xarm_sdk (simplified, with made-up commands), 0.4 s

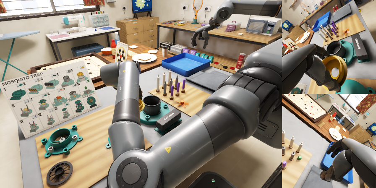R 550 -300 303, 0 0 -100, 100 0 0, 56, tips 16 10 123, 27 83 124, 6 83 125, -13 40 66. L 463 276 172, -1 0 -100, -49 87 1, 85, tips 17 6 124, 28 -95 125, 6 -97 125, -17 -91 121. Base. Camera -22 574 598, 68 -48 -55, -60 -80 -4
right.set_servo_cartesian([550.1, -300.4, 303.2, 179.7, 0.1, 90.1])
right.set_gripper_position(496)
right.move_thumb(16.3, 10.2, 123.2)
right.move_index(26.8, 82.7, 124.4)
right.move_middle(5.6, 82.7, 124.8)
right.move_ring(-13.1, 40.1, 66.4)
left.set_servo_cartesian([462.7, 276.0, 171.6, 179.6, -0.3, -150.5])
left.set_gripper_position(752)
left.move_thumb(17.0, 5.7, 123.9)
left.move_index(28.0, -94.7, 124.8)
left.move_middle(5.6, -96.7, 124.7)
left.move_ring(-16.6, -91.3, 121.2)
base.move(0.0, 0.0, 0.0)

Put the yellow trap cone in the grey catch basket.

right.set_servo_cartesian([550.1, -300.5, 303.4, 179.7, 0.0, 90.1])
right.set_gripper_position(497)
right.move_thumb(16.4, 10.3, 123.2)
right.move_index(27.2, 83.7, 124.4)
right.move_middle(5.6, 83.7, 124.8)
right.move_ring(-13.4, 40.9, 65.7)
left.set_servo_cartesian([488.8, 181.1, 175.9, 180.1, -0.2, -150.5])
left.set_gripper_position(623)
left.move_thumb(17.0, 0.8, 124.9)
left.move_index(28.0, -92.6, 125.9)
left.move_middle(5.6, -93.8, 124.8)
left.move_ring(-17.1, -91.8, 121.1)
